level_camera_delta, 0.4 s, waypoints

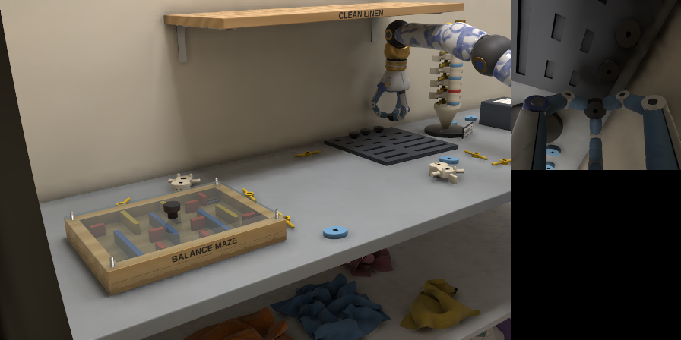R 398 386 1618, -1 100 8, -40 -8 91, 24, tips 0 -21 132, 17 9 131, -17 9 132. Base. Camera 433, -1 32 95, 100 3 0

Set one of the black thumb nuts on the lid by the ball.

R483487461512476466485t500506496i491496495m510495493 B500500500
